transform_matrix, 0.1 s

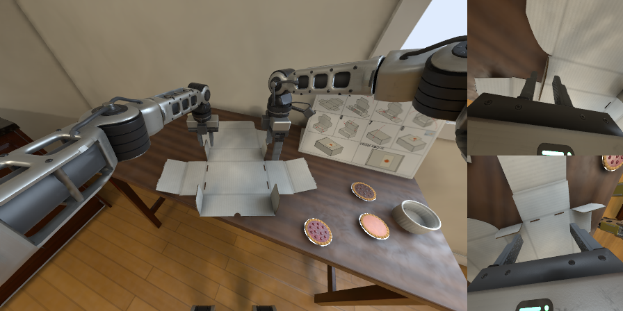R 513 -132 129, -16 0 -99, -99 -1 16, 95. L 611 113 66, -1 0 -100, 1 -100 0, 31. Base. Head 0 46. Camera 120 0 495, 70 0 -72, 0 -100 0
right matrix: 0.007 -0.987 -0.163 0.513 -1.000 -0.006 -0.003 -0.132 0.002 0.163 -0.987 0.129; gripper: 0.095
left matrix: 1.000 0.014 -0.009 0.611 0.014 -1.000 -0.001 0.113 -0.009 0.000 -1.000 0.066; gripper: 0.031
base: 0.000 0.000 0.000
head: 0.000 0.799

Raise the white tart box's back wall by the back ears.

right matrix: 0.008 -0.986 -0.164 0.514 -1.000 -0.007 -0.003 -0.132 0.002 0.164 -0.986 0.129
left matrix: 1.000 0.015 -0.004 0.611 0.015 -1.000 0.000 0.113 -0.004 0.000 -1.000 0.037; gripper: 0.032
